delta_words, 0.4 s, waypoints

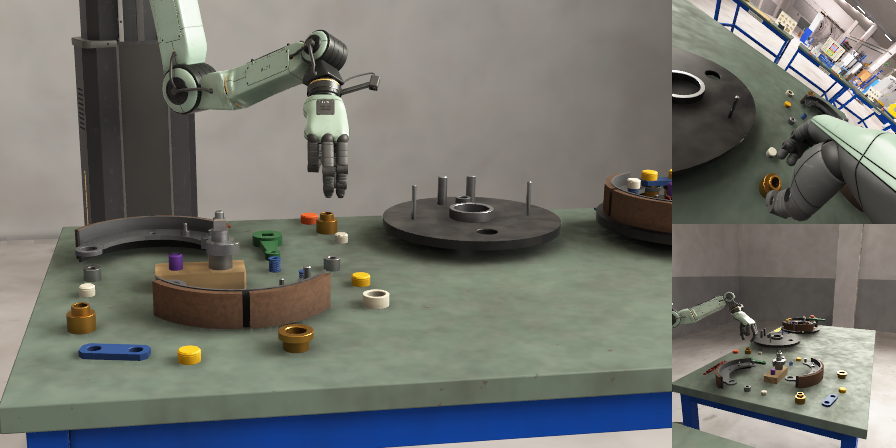R -1 438 1930, 1 100 1, 0 1 -100, 51, tips 20 21 149, 30 91 150, 8 92 150, -14 48 79. Base. Camera 1349, 0 26 97, 100 0 0

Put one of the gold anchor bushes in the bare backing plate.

R left 17 down 25 near 9 cw 2 open 3t500498500i500502500m500501500r500500500
